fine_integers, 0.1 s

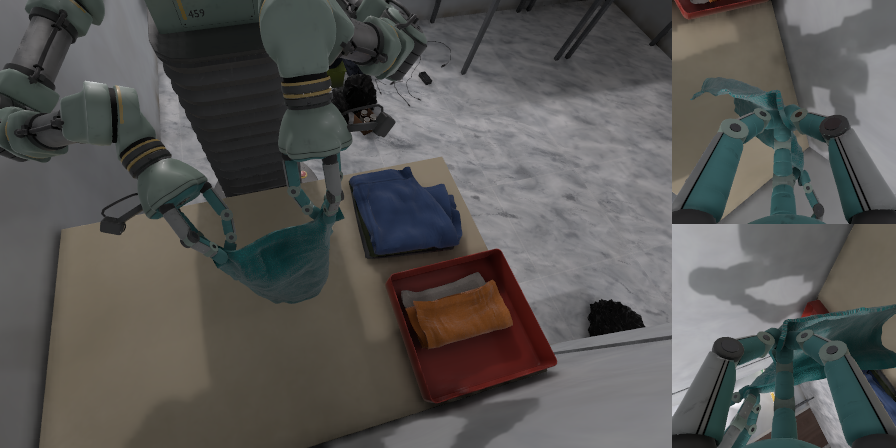R 678 -63 432, 78 40 -47, -60 30 -74, 0, tips 0 -10 147, 5 5 146, -5 4 148. L 674 96 476, 58 0 -81, 79 23 57, 1, tips 0 8 148, 2 -8 146, -7 -6 148. Base. Camera 890 29 897, -41 16 -90, 27 96 5
67779,-6331,43169,-13922,15415,-3177,0,0,-999,14712,455,526,14646,-528,400,14752,67377,9647,47601,16215,20425,5227,75,0,767,14784,241,-755,14604,-730,-613,14813,0,0,0

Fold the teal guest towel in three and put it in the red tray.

68417,-6662,43891,-13962,15455,-3800,3730,0,1821,12807,-2640,-1502,11721,2720,-1582,11630,68147,9694,47637,16772,19510,5824,3916,0,-2166,12754,-2597,1483,11753,2717,1592,11660,1,6,-1
